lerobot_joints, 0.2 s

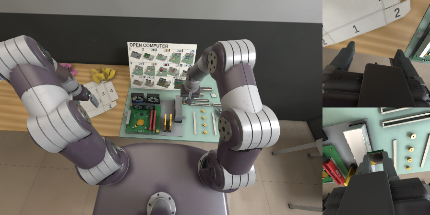R joints -10 26 35 90 1 29 9, 438 -122 116, -1 0 -100, 0 -100 0, 30. L joints 38 23 30 94 0 32 -38, 369 425 152, 1 0 -100, 0 -100 0, 94. Torso joints 805. Base. Camera 8 5 807, 48 2 -88, 5 -100 0
{"right_j1.pos": -9.7, "right_j2.pos": 25.7, "right_j3.pos": 35.4, "right_j4.pos": 90.4, "right_j5.pos": 0.8, "right_j6.pos": 28.9, "right_j7.pos": 8.7, "right_grip.pos": 32, "left_j1.pos": 37.5, "left_j2.pos": 23.3, "left_j3.pos": 29.8, "left_j4.pos": 94.2, "left_j5.pos": 0.3, "left_j6.pos": 32.2, "left_j7.pos": -37.8, "left_grip.pos": 100, "t1.pos": 804.9, "forward.pos": 0.0, "left.pos": 0.0, "turn_left.pos": 0.0}

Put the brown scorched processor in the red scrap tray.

{"right_j1.pos": -2.4, "right_j2.pos": 29.2, "right_j3.pos": 34.5, "right_j4.pos": 87.1, "right_j5.pos": -0.3, "right_j6.pos": 29.4, "right_j7.pos": 2.3, "right_grip.pos": 0, "left_j1.pos": 37.5, "left_j2.pos": 23.3, "left_j3.pos": 29.8, "left_j4.pos": 94.3, "left_j5.pos": 0.2, "left_j6.pos": 32.2, "left_j7.pos": -37.7, "left_grip.pos": 100, "t1.pos": 804.9, "forward.pos": 0.0, "left.pos": -0.1, "turn_left.pos": 0.0}
